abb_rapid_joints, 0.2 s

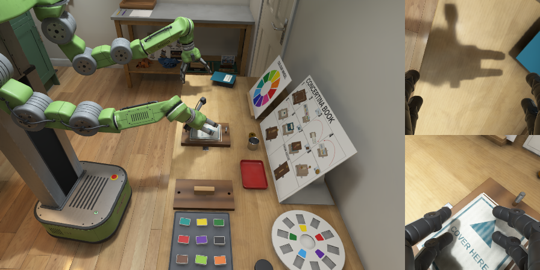R joints -10 30 37 38 56 -86 69, 734 49 851, 41 58 -71, 82 -57 0, 50, tips 18 -33 147, 18 33 146, -18 33 147, -18 -34 147. L joints 20 21 70 24 47 -127 -126, 626 389 893, 22 5 -97, 86 47 22, 126, tips 18 74 147, 18 -74 147, -18 -74 146, -18 74 147. Torso joints 576. Base. Camera 817 -756 1539, -9 73 -68, 99 15 3
T_ROB_R: MoveAbsJ [-10.4,30.4,37.2,37.5,56.2,-85.7,69.3], vmax, fine, tool0;
T_ROB_R: g_MoveTo 49.6;
T_ROB_R: Set_thumb [18.4,-33.0,146.5];
T_ROB_R: Set_index [18.4,32.6,146.3];
T_ROB_R: Set_middle [-18.4,33.1,146.6];
T_ROB_R: Set_ring [-18.4,-34.0,146.6];
T_ROB_L: MoveAbsJ [20.1,20.6,70.1,24.4,47.2,-127.4,-126.0], vmax, fine, tool0;
T_ROB_L: g_MoveTo 126.1;
T_ROB_L: Set_thumb [18.4,74.0,146.7];
T_ROB_L: Set_index [18.4,-73.7,146.7];
T_ROB_L: Set_middle [-18.4,-74.1,146.3];
T_ROB_L: Set_ring [-18.4,74.2,146.5];
Set_torso [576.4];
Set_base [0.0,0.0,0.0];

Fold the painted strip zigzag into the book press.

T_ROB_R: MoveAbsJ [-10.7,29.8,37.9,37.9,55.7,-85.8,70.3], vmax, fine, tool0;
T_ROB_R: g_MoveTo 50.0;
T_ROB_R: Set_thumb [18.4,-33.2,146.6];
T_ROB_R: Set_index [18.4,33.1,146.4];
T_ROB_R: Set_middle [-18.4,32.6,146.6];
T_ROB_R: Set_ring [-18.4,-34.5,147.5];
T_ROB_L: MoveAbsJ [23.1,38.4,54.8,17.0,52.0,-134.8,-150.4], vmax, fine, tool0;
T_ROB_L: Set_thumb [18.4,73.9,146.7];
T_ROB_L: Set_index [18.4,-73.6,146.8];
T_ROB_L: Set_middle [-18.4,-73.7,147.1];
T_ROB_L: Set_ring [-18.4,73.6,146.3];
Set_base [0.0,0.1,0.0];
